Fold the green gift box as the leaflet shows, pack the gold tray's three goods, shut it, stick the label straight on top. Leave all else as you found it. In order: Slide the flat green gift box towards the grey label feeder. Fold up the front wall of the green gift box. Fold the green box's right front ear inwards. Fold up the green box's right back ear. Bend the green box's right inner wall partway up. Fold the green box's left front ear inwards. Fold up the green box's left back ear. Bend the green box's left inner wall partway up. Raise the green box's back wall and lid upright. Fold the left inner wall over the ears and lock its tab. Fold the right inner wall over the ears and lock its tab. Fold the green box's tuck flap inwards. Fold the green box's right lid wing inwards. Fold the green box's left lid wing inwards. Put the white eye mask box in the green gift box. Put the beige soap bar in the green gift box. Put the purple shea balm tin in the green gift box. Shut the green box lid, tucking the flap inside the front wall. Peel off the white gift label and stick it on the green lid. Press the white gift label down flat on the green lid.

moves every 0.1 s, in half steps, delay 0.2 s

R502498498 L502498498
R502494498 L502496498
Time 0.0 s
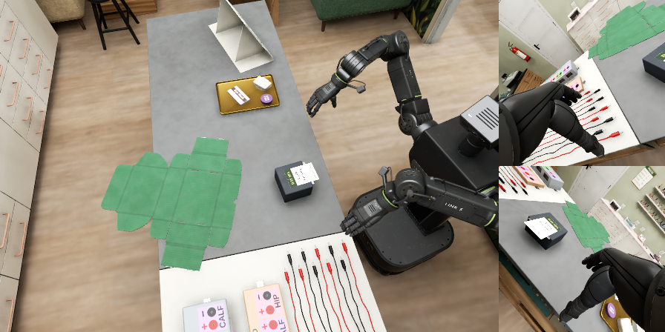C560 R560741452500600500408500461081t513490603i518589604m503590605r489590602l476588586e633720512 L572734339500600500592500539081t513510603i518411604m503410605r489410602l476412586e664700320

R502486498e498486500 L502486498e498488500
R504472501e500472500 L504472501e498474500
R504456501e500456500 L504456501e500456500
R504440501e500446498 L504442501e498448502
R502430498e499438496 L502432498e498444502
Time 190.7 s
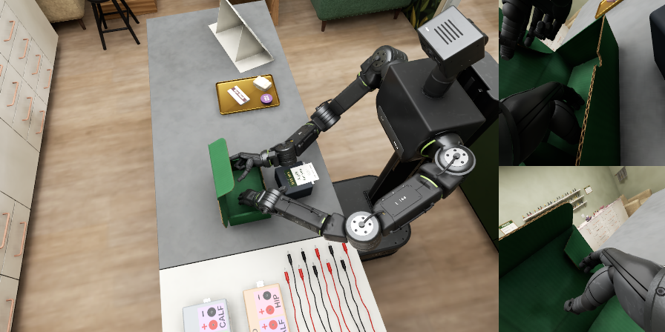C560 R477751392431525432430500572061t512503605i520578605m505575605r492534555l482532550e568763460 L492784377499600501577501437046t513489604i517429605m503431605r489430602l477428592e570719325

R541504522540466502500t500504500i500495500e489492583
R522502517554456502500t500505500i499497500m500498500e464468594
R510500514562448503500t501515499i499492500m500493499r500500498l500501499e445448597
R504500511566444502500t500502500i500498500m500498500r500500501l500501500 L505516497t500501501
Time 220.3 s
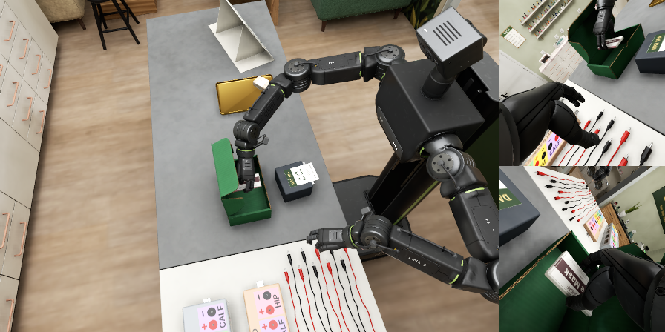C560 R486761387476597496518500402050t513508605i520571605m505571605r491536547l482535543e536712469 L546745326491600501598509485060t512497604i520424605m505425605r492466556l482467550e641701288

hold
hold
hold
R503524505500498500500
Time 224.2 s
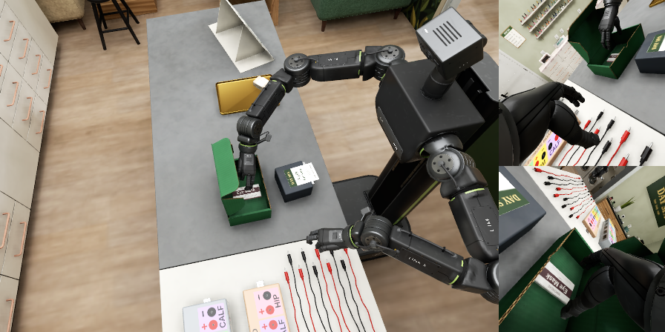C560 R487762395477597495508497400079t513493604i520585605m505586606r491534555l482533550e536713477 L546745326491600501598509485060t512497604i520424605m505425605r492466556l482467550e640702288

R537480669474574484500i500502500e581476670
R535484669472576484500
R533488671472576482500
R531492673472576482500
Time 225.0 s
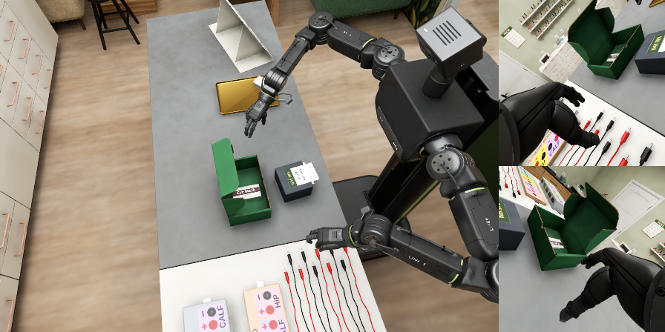C560 R497756447485597482433477430081t513491604i520588605m505588606r491534555l482533550e563708527 L546745326491600501598509485060t512497604i520424605m505425605r492466556l482467550e640702288

R523512671474580484500
R521518671474580482500
R521522671474580482500
R521526671474578484500
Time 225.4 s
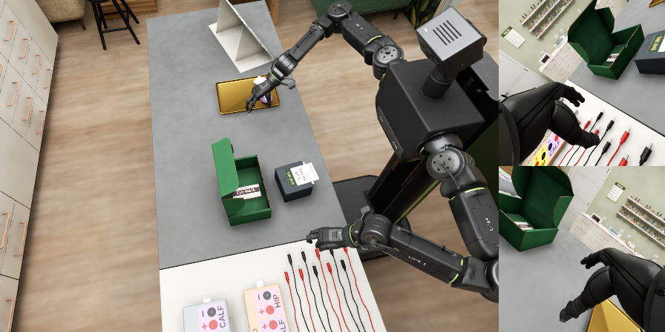C560 R500757474484595475408477468081t513491604i520588605m505588606r491534555l482533550e582705539 L546745326491600501598509485060t512497604i520424605m505425605r492466556l482467550e640702288

R521530669474578484500
R521534669474578484500
R521538667476578484500
R519542667476576484500e538496506 Le498500500
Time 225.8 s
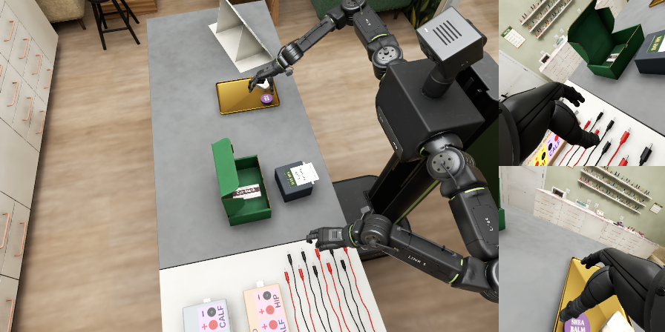C560 R503762500481593468402484513081t513491604i520588605m505588606r491534555l482533550e596700543 L546745326491600501598509485060t512497604i520424605m505425605r492466556l482467550e640702288

R521542657478572485500
R515532614483554489500
R510518564
hold
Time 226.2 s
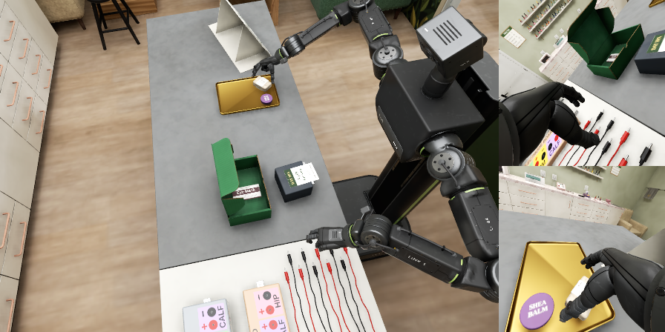C560 R505768526475590465415497552081t513491604i520588605m505588606r491534555l482533550e603698544 L546745326491600501598509485060t512497604i520424605m505425605r492466556l482467550e640702288

hold
hold
hold
hold
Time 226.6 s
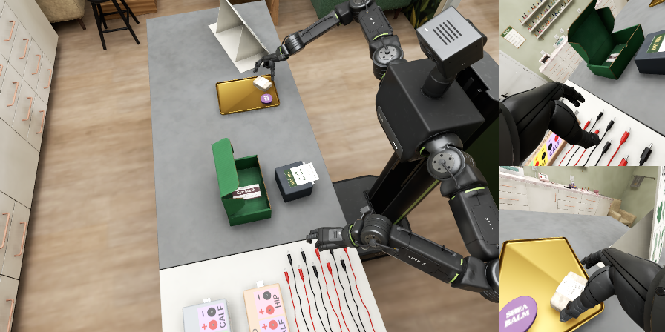C560 R506770531473590465420500560081t513491604i520588605m505588606r491534555l482533550e604698544 L546745326491600501598509485060t512497604i520424605m505425605r492466556l482467550e640702288

hold
hold
R503498496
hold
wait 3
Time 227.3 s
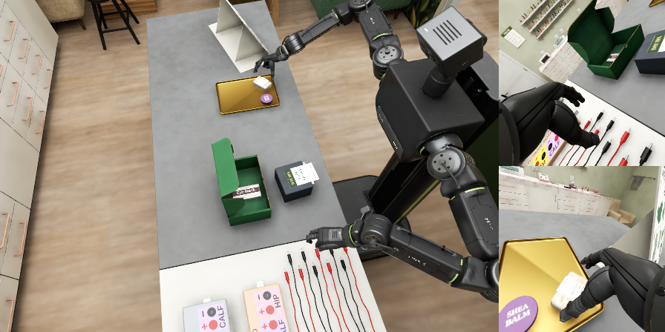C560 R506770531473590465420500560081t513491604i520588605m505588606r491534555l482533550e604699544 L546745326491600501598509485060t512497604i520424605m505425605r492466556l482467550e640702288

R495520495500506498500
R489540490500512498500
R489558490500512498500
R493564493
R499558496500504500500
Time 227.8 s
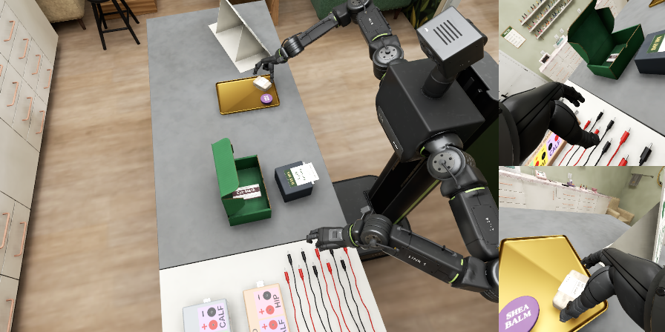C560 R505773530473590466422500562081t513491604i520588605m505588606r491534555l482533550e602699544 L546745326491600501598509485060t512497604i520424605m505425605r492466556l482467550e640702288

R500546498
R502526498
R502512498
Ri499498501
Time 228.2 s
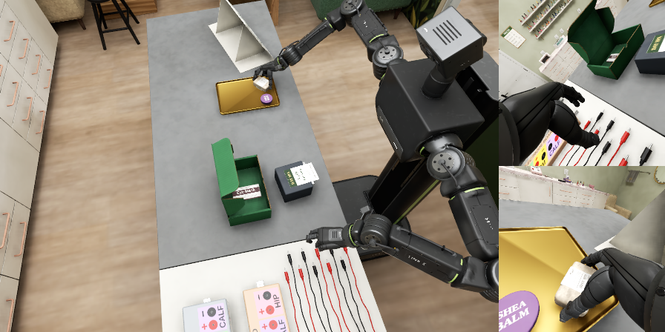C560 R504782529472590466423500564081t513491604i520589605m505588606r491534555l482533550e597702543 L546745326491600501598509485060t512497604i520424605m505425605r492466556l482467550e640702288

R502504500t499503501i499499500m500498500
Rm500492500
Rt499500500m500489500
Rt500503501i499497501m500501500
Rt500510503i499495502m500501500r500500499l500500499
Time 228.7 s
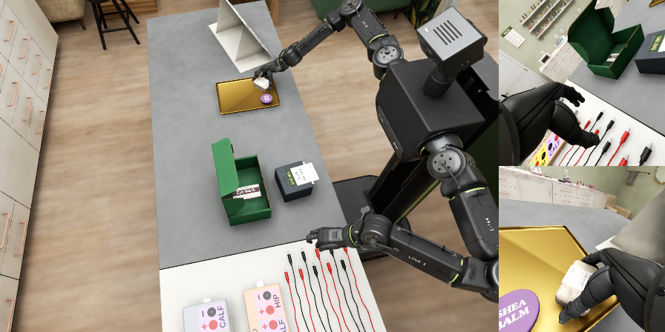C560 R504783529472590466423500564081t513489603i521591604m505585606r491534555l482533550e596702543 L546745326491600501598509485060t512497604i520424605m505425605r492466556l482467550e640702288

Rt500517504i499494502m500498500r500500497l501500498
Rt499517504i499493502m500495500
Rt499515503l501501498
Rt499513502m500494500r500500498l501500498
Rr500500498l500500498
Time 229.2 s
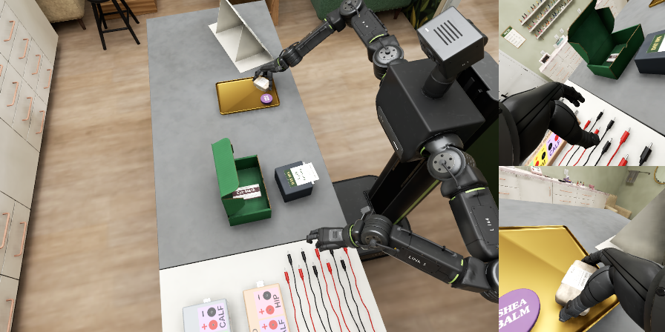C560 R505783529472590466423500564081t514492604i520589604m505585605r492534553l483533548e596703543 L546745326491600501598509485060t512497604i520424605m505425605r492466556l482467550e640702288

hold
Rt498510502m500493501r500500498l500500498
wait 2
R500474502m500494501r500501498l500501499
R500444500
R494414487500498500500
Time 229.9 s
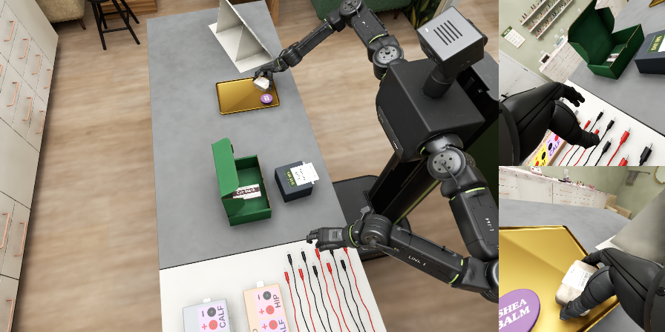C560 R504783529472590466423500564081t513493604i520588605m505584606r492534549l482533544e596703543 L546745326491600501598509485060t512497604i520424605m505425605r492466556l482467550e640702288

R491400464500494502500
R477408424500486500500
R464426387500478500500t501510502i500495502m500493500r500501499l500501499
R456444360500472500500
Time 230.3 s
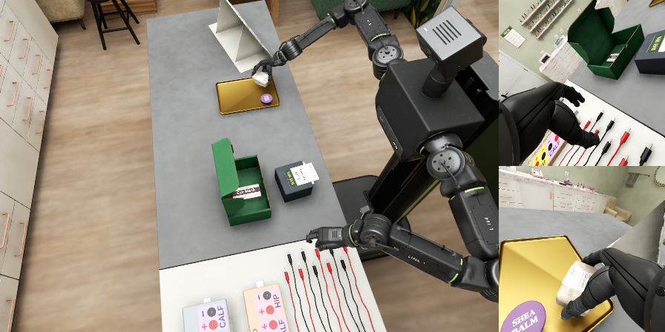C560 R503771526472590466423500563080t512494604i520588605m505585606r492535548l482534544e599700544 L546745327491600501598509485060t512497604i520424605m505425605r492466556l482467550e640702288

R459452346500470500500
R465456341500468500500
R474456338498468502500t501512503i499492502m500490500
R482458336498470502500
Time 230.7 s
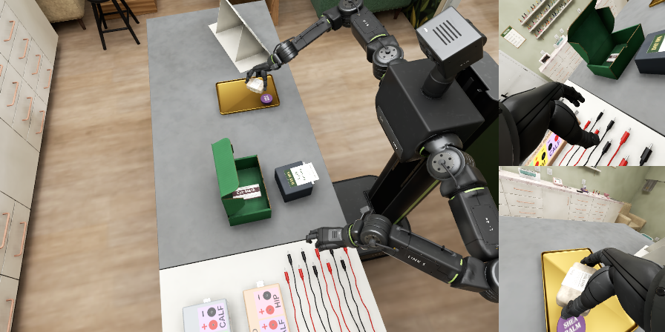C560 R496762505478590463414500552079t512494604i521587605m505584606r492536547l482535543e593701543 L546745326491600501599509485060t512497604i520424605m505425605r492466556l482467550e640702288

R491462335498472502500e416512465
R499466334500472500500t502514503i500495502e413508459
R505468335500472500500e412506452
R513472334500472500500e409506444
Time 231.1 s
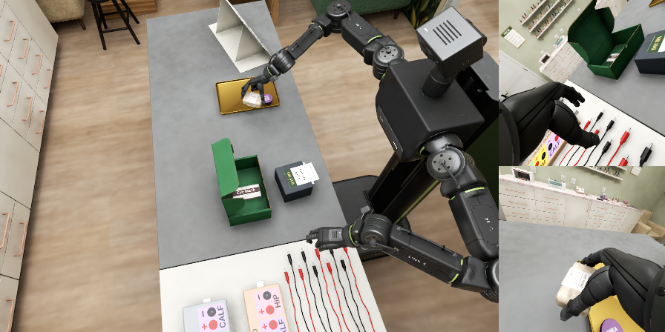C560 R493756479484590459407500537080t512493604i520586605m505584606r492536547l482535543e581704538 L546745326491600501598509485060t512497604i520424605m505425605r492466556l482467550e640702288

R517476333500472500500
R523482334500474500500
R525486334500474502500
R525492334498476502500
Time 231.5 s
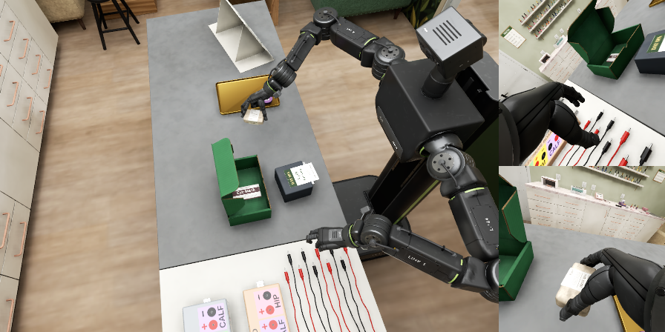C560 R495752453491590458403501523080t513492604i521587605m505584606r492536547l482535543e567705530 L546745326491600501598509485060t512497604i520424605m505425605r492466556l482467550e640702288

R523498334498476500500t499515503e413512396
R517504333498476500500e416514384
R511510332498476500500e424514377
R503516333498476500500e431516366
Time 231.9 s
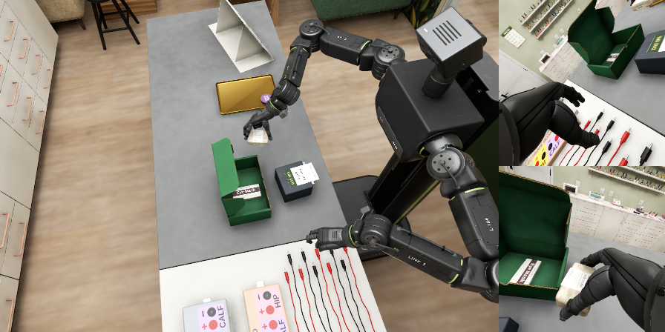C560 R499751426496590457400500510080t513492604i521587605m505584606r492536547l482535543e553708516 L546745326491600501598509485060t512497604i520424605m505425605r492466556l482467550e640702288

R491522335500476500500e442520362
R476526339500476502500e453518357
R463530341500476502500e464518351
R450534347498476502500e476520349
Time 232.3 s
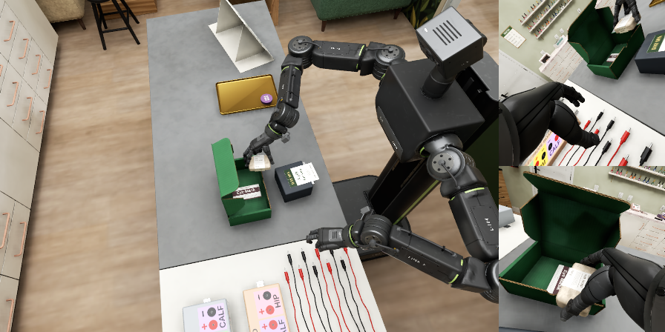C560 R498754399503590457400501496080t512493604i521586605m505584606r492536547l482535543e541710496 L546745326491600501599509485060t512497604i520424605m505425605r492466556l482467550e640702288

R445534358498478502500t502515503i498495501e488518351
R456524400498484502500
R474512445
hold
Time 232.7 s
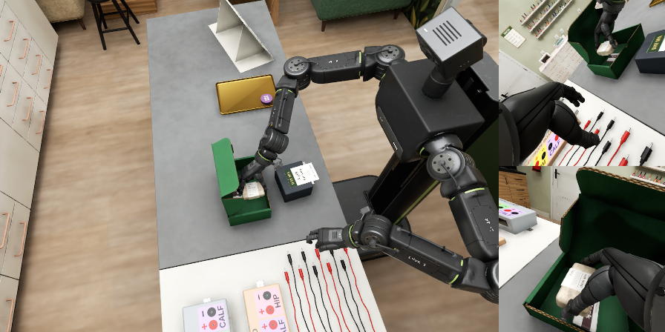C560 R491759375509590457401501483080t513493604i520587605m505584606r492536547l482535543e536713472 L546745326491600501599509485060t512497604i520424605m505425605r492466556l482467550e640702288

hold
Rt499515503m501491500
hold
hold
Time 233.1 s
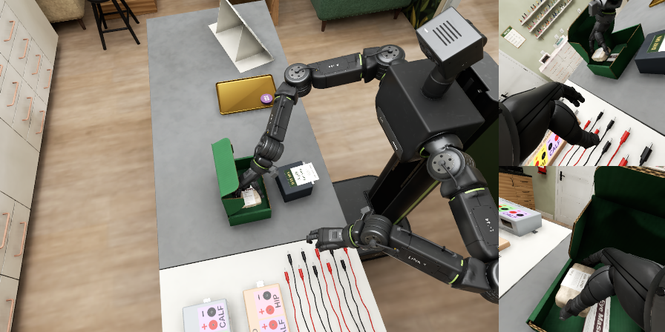C560 R489760370509590457402500481079t514493604i520586605m504583606r492536547l482535543e536714465 L546745326491600501598509485060t512497604i520424605m505425605r492466556l482467550e640702288

hold
R501498504
R501498506
hold
hold
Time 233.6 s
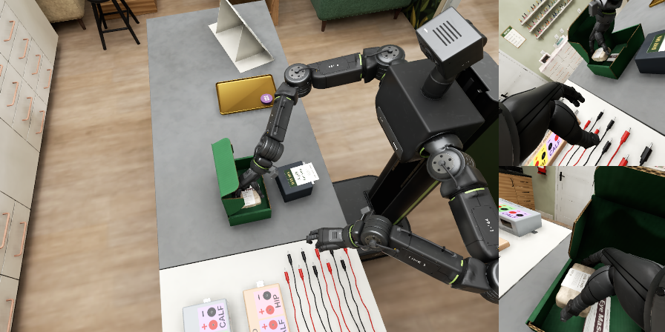C560 R489760370509590457402500481080t512492604i520586605m505583606r492536547l482535543e536714465 L546745326491600501598509485060t512497604i520424605m505425605r492466556l482467550e640702288

hold
R501522506
R503546509
R503570509
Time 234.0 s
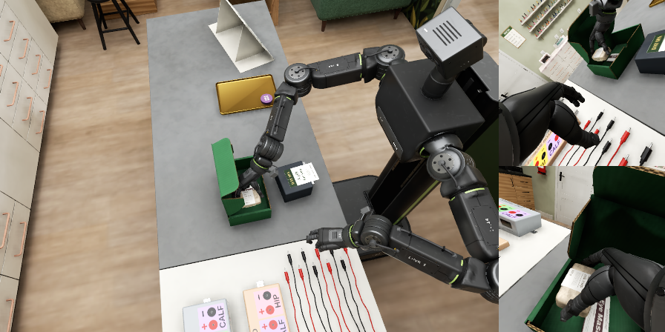C560 R489760371509590457402500481080t512492604i520586605m505583606r492536547l482535543e536714465 L546745326491600501598509485060t512497604i520424605m505425605r492466556l482467550e640702288

R503578507
R501578504e510538485
R502570502i500496501
R502556502
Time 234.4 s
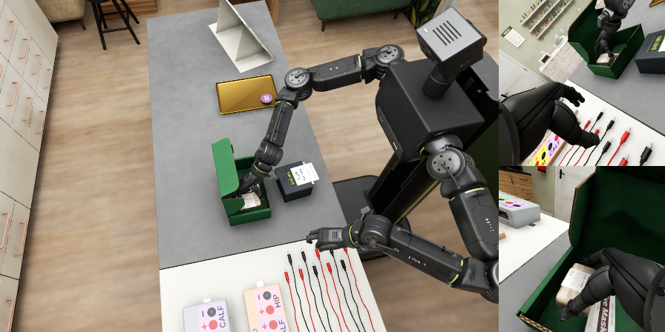C560 R489771371509590457402500481080t512492604i520586605m505583606r492536547l482535543e537719465 L546745326491600501598509485060t512497604i520424605m505425605r492466556l482467550e640702288

R504542503
R503524505
R504512503t500512503i500497501m500493500
Rt500504501i500499500m500498500
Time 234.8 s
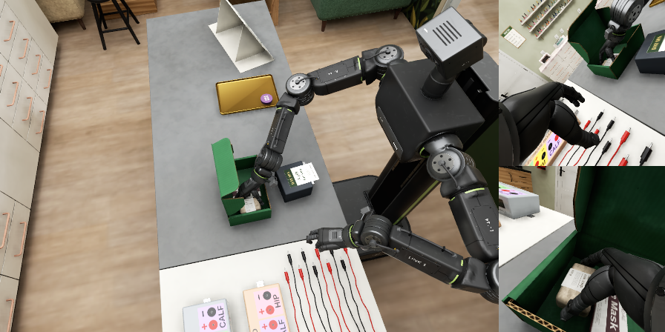C560 R489780371509590457402500481080t512492604i520586605m505583606r492536547l482535543e539724463 L546745326491600501598509485060t512497604i520424605m505425605r492466556l482467550e640702288

Rt500499500i500501500m500501500
Rm500501500
Rt500499500i500502499m500502500
hold
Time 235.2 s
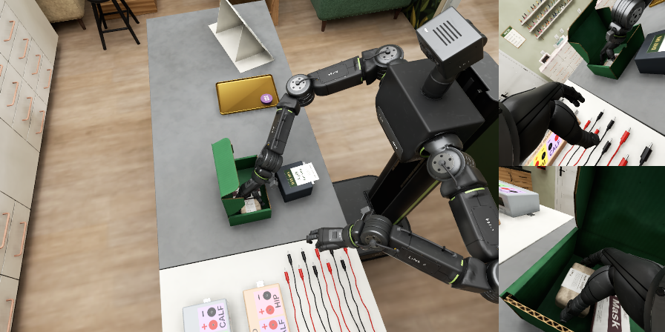C560 R489781372509590457402500481081t512490603i520586605m505585606r492536547l482535543e539725463 L546745326491600501598509485060t512497604i520424605m505425605r492466556l482467550e640702288

hold
Ri500502499
Rt500501500i500503499
hold
Ri500504499
Ri500502499
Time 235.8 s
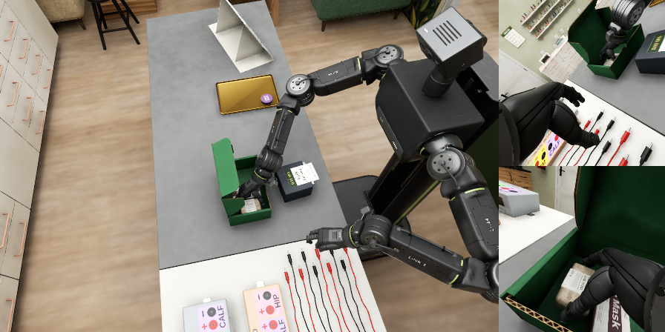C560 R489781371509590457402500481081t512490603i520587605m505586606r492536547l482535543e539725462 L546745326491600501598509485060t512497604i520424605m505425605r492466556l482467550e640702288

Rt500499500m500503500r500500501l500500502
Rr500498505l500499503
Rm500503499r500499504l501498505
hold
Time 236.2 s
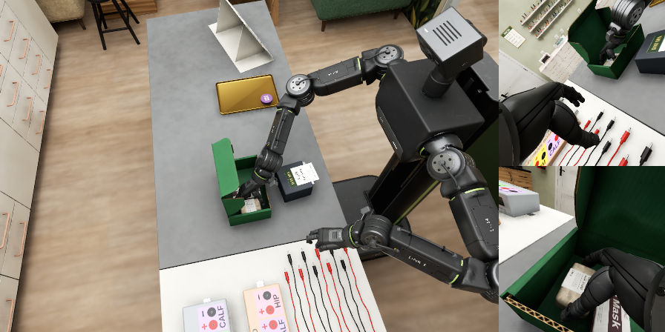C560 R489781371509590457402500481081t512490603i520589604m505588606r492535548l482535544e539725462 L546745326491600501598509485060t512497604i520424605m505425605r492466556l482467550e640702288

R502494502r500500502l500500502
R500470502l500500501
R499440504r500500502l500500501
R501406504l500500501e485448518
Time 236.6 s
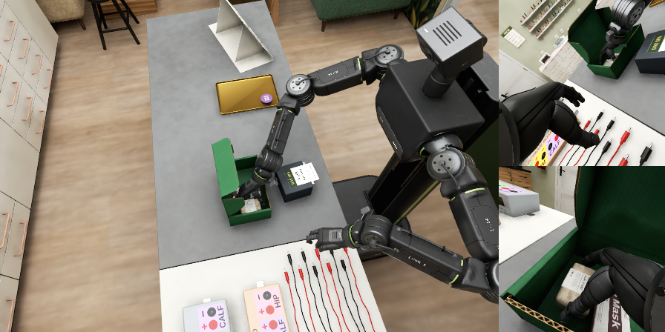C560 R489781371509590457402500481081t512489603i520589604m505590605r492534552l482533548e539725462 L546745326491600501598509485060t512497604i520424605m505425605r492466556l482467550e640702288

R506386513500498500500t500502501i500494501m500497500r500500503l500500502
R518386541506496503500t500508501i500491501m500491500
R531400574512492504500t500511501i500492501m500489500
R540424607519490507500t500507500i500495500m500495500
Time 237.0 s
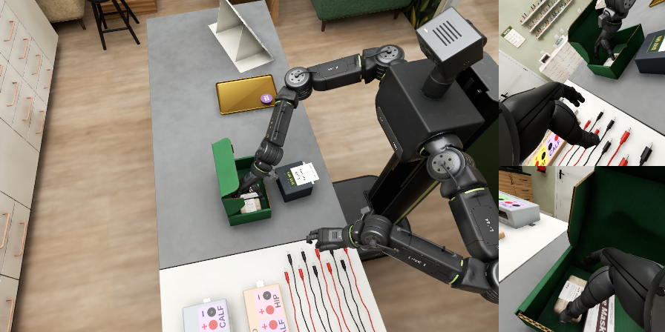C560 R489767372508590457402500481081t512491604i520585605m505588605r492534555l482533550e537718465 L546745326491600501598509485060t512497604i520424605m505425605r492466556l482467550e640702288

R545444632523488508500t500501500i500498500e509448617
R543466646527486508500t500506500i500496500m500496500r500500499l500500499e520454624
R539484656529484510500t500501500i500499500m500498500l501500500e529458626
R533502659529484510500
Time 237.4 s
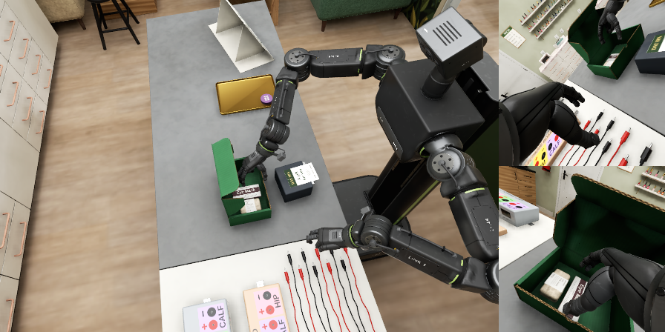C560 R494755389506594466403498476068t512499604i520578605m505580605r492534556l482533550e536710480 L546745326491600501598509485060t512497604i520424605m505425605r492466556l482467550e640702288

R528516660529484510500i500501500
R522526661529486508500
R518534661529486508500
R516538660527486508500e569494604
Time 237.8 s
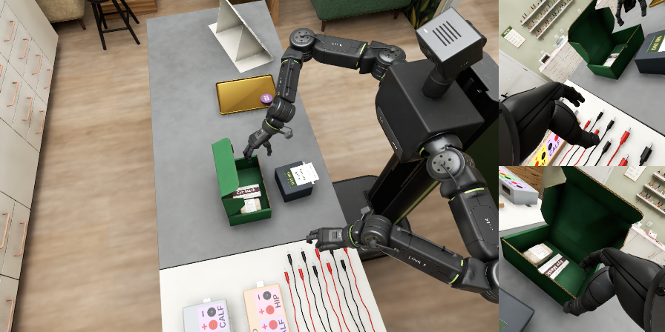C560 R499755413502598481406496467065t512501604i520577605m505578605r492534555l483533550e542705500 L546745326491600501598509485060t512497604i520424605m505425605r492466556l482467550e640702288

R514540660527488508500e574496596
R515540658525488508500e579494591
R515538658523488508500
R515536658521490507500
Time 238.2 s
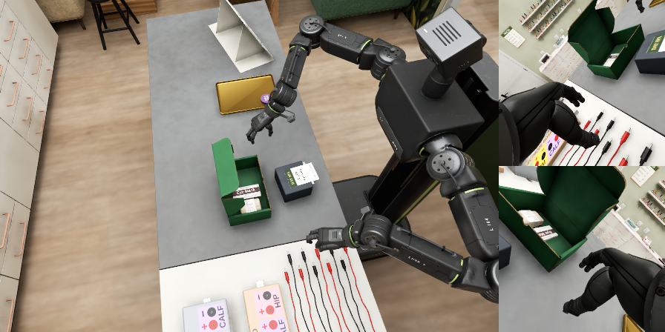C560 R501761439498600495408497460065t512501604i520578605m505578605r492534555l483533550e552704517 L546745326491600501598509485060t512497604i520424605m505425605r492466556l482467550e640702288

R515532658521490507500
R516528660519490507500
R518524661519490507500
R520518661517492507500
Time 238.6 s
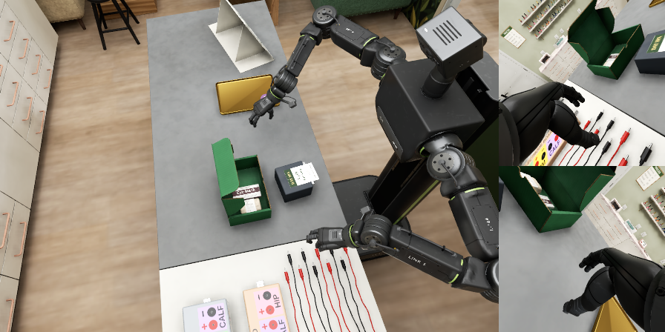C560 R503767464494600507411497455065t512501604i520578605m505578605r492534555l483533550e567704530 L546745326491600501598509485060t512497604i520424605m505425605r492466556l482467550e640702288

R522512661517494507500
R524508661515494506500
R523504653514494504500
R519502612510496503500
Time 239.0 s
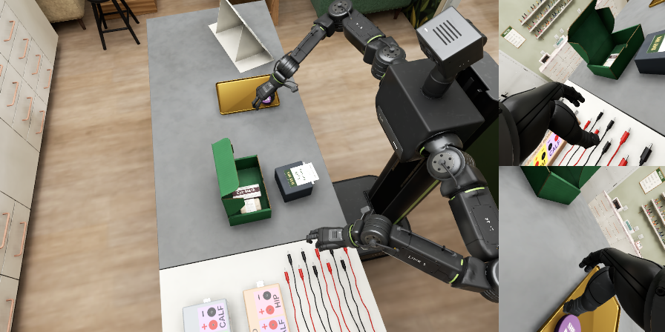C560 R506770490490598515413499450065t512501604i520578605m505578605r492534555l483533550e583703539 L546745326491600501598509485060t512497604i520424605m505425605r492466556l482467550e640702288

hold
R504498525
R501498506
R502498502502500500500
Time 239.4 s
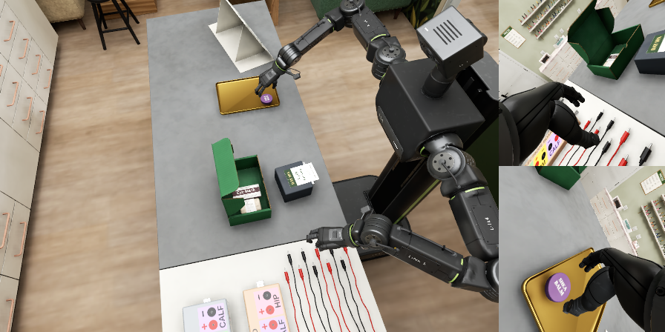C560 R508770507487597520414499448065t512501604i520578605m505578605r492534555l483533550e595702543 L546745327491600501598509485060t512497604i520424605m505425605r492466556l482467550e640702288

hold
hold
R504520499
R507542497
